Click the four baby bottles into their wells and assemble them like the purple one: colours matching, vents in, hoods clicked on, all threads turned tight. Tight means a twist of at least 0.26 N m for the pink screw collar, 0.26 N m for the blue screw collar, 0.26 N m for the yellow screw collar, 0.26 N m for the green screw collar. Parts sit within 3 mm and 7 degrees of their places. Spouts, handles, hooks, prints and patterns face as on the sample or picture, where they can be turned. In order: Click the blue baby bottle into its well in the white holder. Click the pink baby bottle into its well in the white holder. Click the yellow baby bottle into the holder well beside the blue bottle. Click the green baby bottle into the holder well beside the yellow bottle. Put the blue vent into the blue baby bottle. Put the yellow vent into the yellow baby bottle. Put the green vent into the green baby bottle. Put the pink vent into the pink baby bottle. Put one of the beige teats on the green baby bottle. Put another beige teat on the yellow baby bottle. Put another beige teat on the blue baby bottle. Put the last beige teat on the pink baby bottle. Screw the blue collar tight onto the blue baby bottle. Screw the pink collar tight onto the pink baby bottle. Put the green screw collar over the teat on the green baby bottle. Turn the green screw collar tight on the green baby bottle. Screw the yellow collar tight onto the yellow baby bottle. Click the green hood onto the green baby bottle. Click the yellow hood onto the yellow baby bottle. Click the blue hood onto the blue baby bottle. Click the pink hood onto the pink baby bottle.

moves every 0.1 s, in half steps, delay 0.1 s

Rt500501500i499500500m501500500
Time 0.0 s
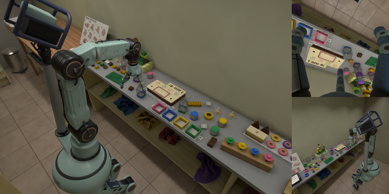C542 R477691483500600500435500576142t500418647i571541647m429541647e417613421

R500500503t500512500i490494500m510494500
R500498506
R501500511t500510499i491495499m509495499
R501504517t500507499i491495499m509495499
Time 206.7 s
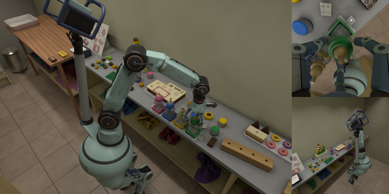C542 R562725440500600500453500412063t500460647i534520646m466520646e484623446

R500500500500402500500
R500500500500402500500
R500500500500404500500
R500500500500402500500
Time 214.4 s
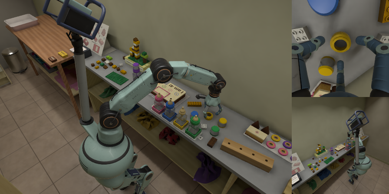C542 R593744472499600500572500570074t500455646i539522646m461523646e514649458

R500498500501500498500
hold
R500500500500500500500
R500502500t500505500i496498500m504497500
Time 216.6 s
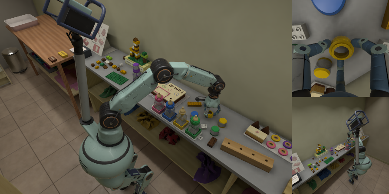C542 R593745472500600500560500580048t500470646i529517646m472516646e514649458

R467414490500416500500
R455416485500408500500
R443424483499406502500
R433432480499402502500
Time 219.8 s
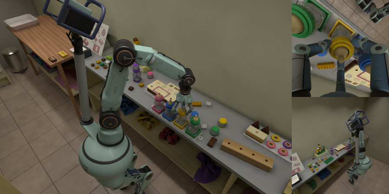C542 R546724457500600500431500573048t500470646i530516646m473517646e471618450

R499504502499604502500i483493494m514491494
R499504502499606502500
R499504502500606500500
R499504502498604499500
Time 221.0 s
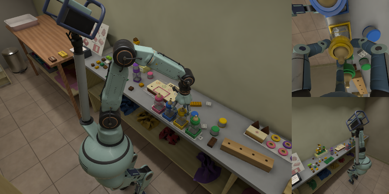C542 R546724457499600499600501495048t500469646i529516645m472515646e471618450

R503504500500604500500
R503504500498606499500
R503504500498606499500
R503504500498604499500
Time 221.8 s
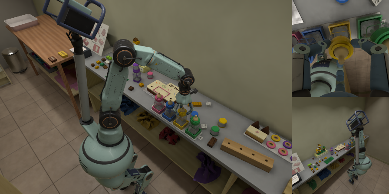C542 R546725458500600500494500400048t500469646i528517646m472515646e471618450

R501504498499604502500
R501504498499604502500
R501504498498600499500
R500504497498580499500
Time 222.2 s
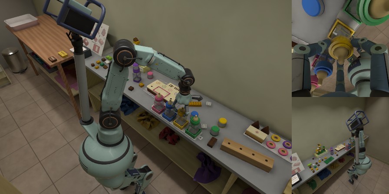C542 R546725458499600500425499434048t500469646i529516646m472516646e472618450

R500504497499556502500
R500504497499530502500
hold
hold
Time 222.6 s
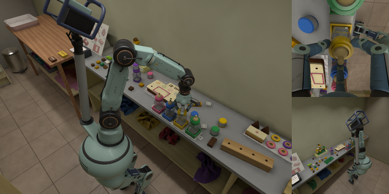C542 R546725458500600499404500472048t500470646i529516646m472516646e471618450

Rt500510497i489494497m512494496
R498502499t500503499i496498499m504498499
Rt500499500i501500500m499500500
R497502497502494501500t500497500i502501500m497502500
R497502497502474501500t500495500i504502500m496503500
R500502497500452500500t500492500i506504500m495504500
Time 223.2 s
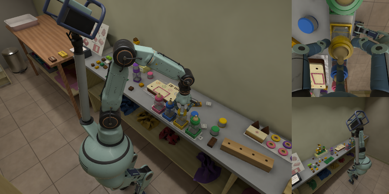C542 R546725457500600500404500470052t500467646i530517646m470516646e471618450

R500500500500424500500i503502500m497502500
R500500500500402500500t500497500
R500500500500392500500
R500500500502392501500
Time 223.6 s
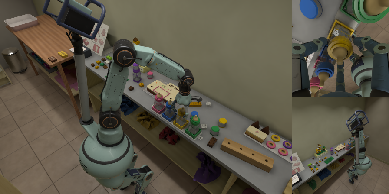C542 R546725457500600500434500425063t500460646i535520646m466520646e471618450

R500498500502390501500
R500500500500392500500
R500500500500390500500
R500500500502390501500
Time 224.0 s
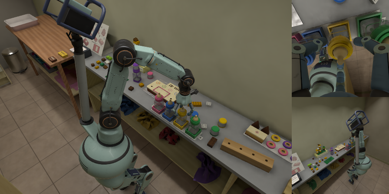C542 R546725457500600500510500401063t500460646i535520646m466520646e471618450

R500500500502390501500
R500500500500390500500
R500500500500390500500
R500500500502390501500
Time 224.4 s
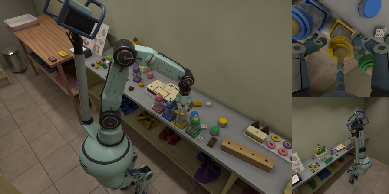C542 R546725457499600499581500441063t500460646i535520646m466520646e471618450

R500500500502390501500
R501500498500394500500
R500500500500414500500
R500500500502438501500
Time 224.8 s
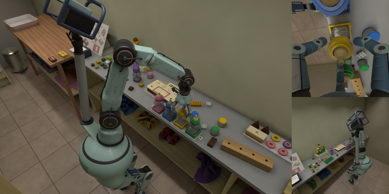C542 R546725457499600499600501509063t500460646i535520646m466520646e471618450

R500500500502468501500
R500500500500490500500
hold
hold
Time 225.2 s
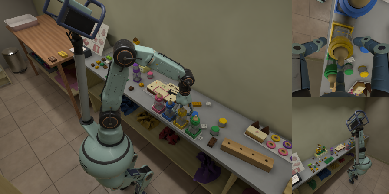C542 R546725457499600500588501547063t500460646i535520646m466519646e472618450

R500502500t500505500i496498500m503498500
R502502501
R502502501500502500500t500505500m503498500
R500500500500506500500t500505500i496498500m503498500
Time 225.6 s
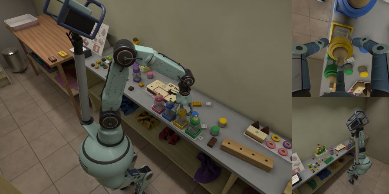C542 R546725457499600500589501546056t500464646i532518646m469518646e472618450

R500500500500518500500t500505500m503498500
R500500500500534500500t500499500i497498501m503498501
R500500500500564500500t500501499i500500501m500500501
R500500500498592499500t500510497i489494496m511494496
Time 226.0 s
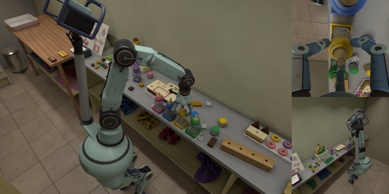C542 R546725457499600500596501527052t500466647i529516647m471517647e472618450

R500502500498602499500t500520494i478488490m522487490
R500502500500606500500t500525490i470484484m529483484
R500500500500606500500i471484485m528483485
R500500500498608499500
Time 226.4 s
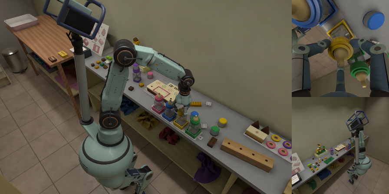C542 R546726457499600500588501452048t500469646i528516646m472517646e472618450

R500500500498606499500i472484486
R501500498498606499500
R501500498498608499500
R500500500500606500500
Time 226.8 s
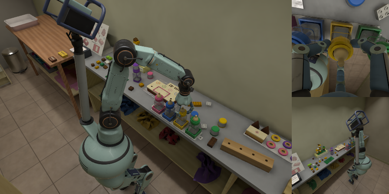C542 R546726457499600500526500403047t500469646i528516646m472517646e472618450

R500500500500604500500
R498500499497602500500
R498500499497574500500
R498500499500548500500
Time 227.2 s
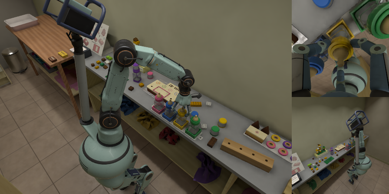C542 R546726457499600500453499412047t500469646i528516646m473517646e472618450

R498500499500534500500
R500500500499530502500
R500500500499530502500
R498500499500532500500
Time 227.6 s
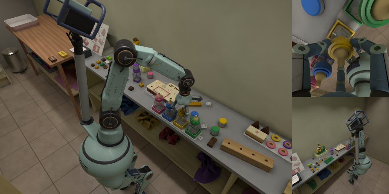C542 R546726458499600500432499427048t500469646i529515646m473518646e472618450

R498500499498532499500
R498500499499530502500i470486485m526481486
R501500498499522502500
R501500498500516500500i469488485m524480486
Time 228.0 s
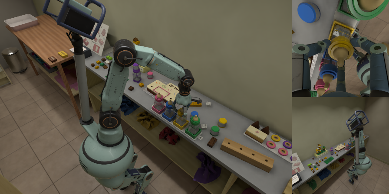C542 R546726458500600500418500443048t500469646i529514646m474518646e472618450

R498500499500512500500
R500500497499512502500
R500500497499512502500
R500500500500496500500i467490485m523478486
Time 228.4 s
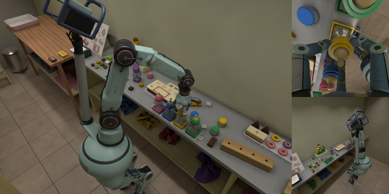C542 R546726458500600500414499450048t500469646i530514646m475519646e472618450

hold
Ri467490485m522477486
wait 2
Rt500512496i483494494m513489494
R500498500t500501500i499500500m501500500
Rt500498500i502501500m498501500
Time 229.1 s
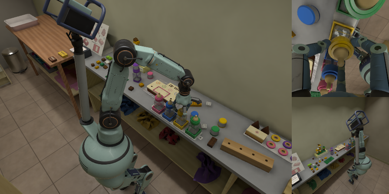C542 R546726458500600500416500446049t500469646i530515646m474519646e472618450

R500496497t500496500i503502500m496501500
R500484497t500490500i507505500m490503500
R500466500500498500500t500489500i506506500m489503500
R506444500500492500500t500493500m493502500
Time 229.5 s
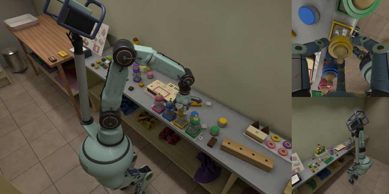C542 R546723457500600500415500447063t500461646i536518646m468521646e471618450

R514428496500486500500i501502500m497500500
R532432488500480500500i500501500
R552450479500476500500
R576472473500474500500
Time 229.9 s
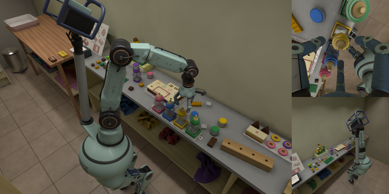C542 R551709456500600500422500437071t500456646i538521646m463522646e468617449

R593494469500472500500
R599514464500472500500
R601530462500470500500
R594542464501470498500
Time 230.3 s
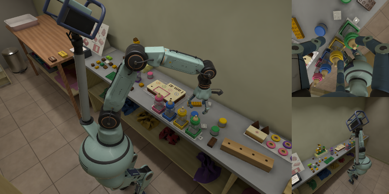C542 R571709448499600500437500422071t500456646i538522646m463522646e484623448

R588554467500470497500
R579568472500470497500
R566580478501472498500
R548586483501474498500
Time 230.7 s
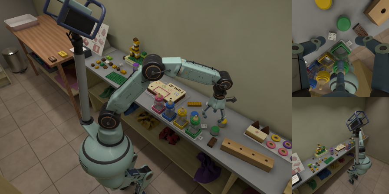C542 R589722441499600500457500410071t500456646i538522646m463522646e504636445

R529584491500478497500
R514566496500480497500
R506542500498484499500
R501522498498490499500
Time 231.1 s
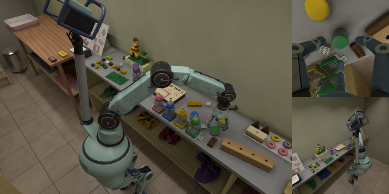C542 R595738439500600500473500404071t500456646i538522646m463522646e513645443

hold
hold
hold
R500508503t500504500i496498500m504497500
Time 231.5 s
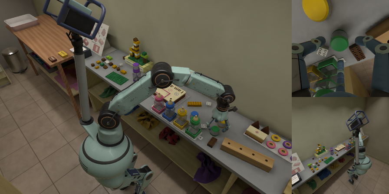C542 R595740439500600500475500403071t500456646i538522646m463522646e514646444

R499520504
R497528503t500504500i496498500
R497530503t500504500i496498500m504498500
R499528502t500504500i496498500m504498500
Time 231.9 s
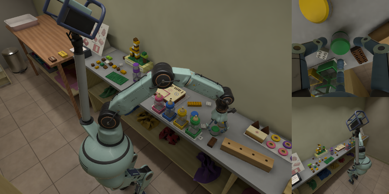C542 R595744439500600500475500403062t500460646i534520646m466519646e515647444

R500522500t500504500i496498500m504498500
Rt500504500i496498500m504498500
R500502500t500504500i496498500m503498500
Rt500504500i496498500m503498500
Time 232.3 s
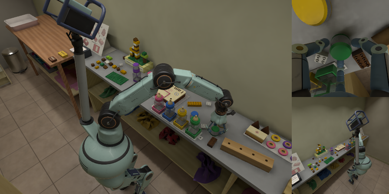C542 R595748440500600500475500403052t500466646i529517646m471517646e516648444

Rt500504500i499499500m503498500
Rt500502500i497498499m503498499
Rt500506498i491494497m509495497
R500498500t500510497i486491495m513492495
R500482500i486492495m513492495
